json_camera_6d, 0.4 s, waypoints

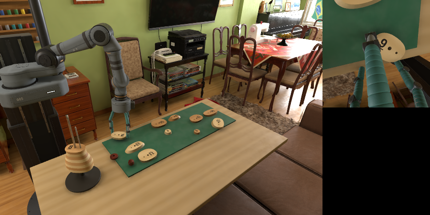R -219 138 1177, -3 92 39, -35 35 -87, 95. Base. Camera 1526, -1 -87 -49
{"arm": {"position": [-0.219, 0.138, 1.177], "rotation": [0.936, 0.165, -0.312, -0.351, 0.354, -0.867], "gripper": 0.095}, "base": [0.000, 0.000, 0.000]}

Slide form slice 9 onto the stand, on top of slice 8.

{"arm": {"position": [-0.220, 0.113, 1.164], "rotation": [0.936, 0.165, -0.309, -0.349, 0.353, -0.868], "gripper": 0.091}, "base": [0.000, 0.000, 0.000]}
